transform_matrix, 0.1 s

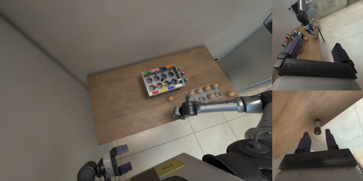R 205 -340 119, 0 -1 -100, -56 -83 0, 44. L 111 65 311, -8 -98 -18, -82 16 -54, 94. Base. Camera 211 -20 900, 32 -12 -94, -36 -93 0
right matrix: 0.825 -0.565 0.002 0.205 -0.565 -0.825 -0.007 -0.340 0.005 0.005 -1.000 0.119; gripper: 0.044
left matrix: -0.562 -0.824 -0.078 0.111 -0.104 0.163 -0.981 0.065 0.821 -0.543 -0.177 0.311; gripper: 0.094
base: 0.000 0.000 0.000

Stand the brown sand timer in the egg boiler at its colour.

right matrix: 0.826 -0.564 0.001 0.203 -0.564 -0.826 -0.005 -0.336 0.004 0.003 -1.000 0.118
left matrix: -0.562 -0.824 -0.077 0.112 -0.104 0.163 -0.981 0.065 0.821 -0.543 -0.177 0.311
